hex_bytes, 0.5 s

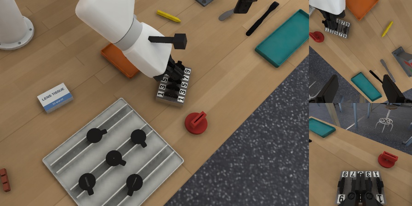R 95 599 379, 74 64 -19, -25 0 -97, 1. L 226 449 506, -3 100 -3, -8 3 100, 89. Camera 668, 7 90 43, 100 -7 0

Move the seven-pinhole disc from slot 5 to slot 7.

8AB801770800800800FFF801800800800800800000
